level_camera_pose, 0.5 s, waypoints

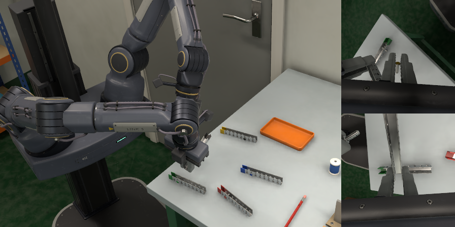R -58 873 893, -6 96 26, 78 20 -59, 14. L -77 839 984, -28 90 -34, 11 38 92, 9. Camera 945, -7 61 79, 99 12 0
R486718473494596526578520441014 L481710496472590466511538592009

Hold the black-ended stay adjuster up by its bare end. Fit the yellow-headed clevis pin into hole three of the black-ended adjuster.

R483718472487595527593522469000 L478709490470588464521543588000
